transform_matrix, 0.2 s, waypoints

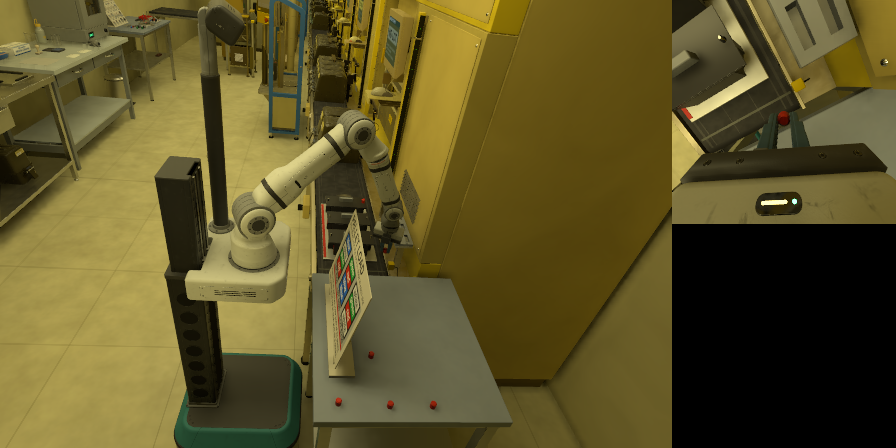R 552 236 102, 7 19 -98, 92 -38 -1, 16. Base. Camera 209 -997 1048, 9 82 -56, 99 -3 10
matrix: 0.375 0.924 0.072 0.552 0.904 -0.382 0.191 0.236 0.204 -0.006 -0.979 0.102; gripper: 0.016
base: 0.000 0.000 0.000

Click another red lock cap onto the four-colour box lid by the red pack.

matrix: 0.336 0.940 0.064 0.527 0.920 -0.342 0.193 0.287 0.203 -0.006 -0.979 0.107; gripper: 0.008
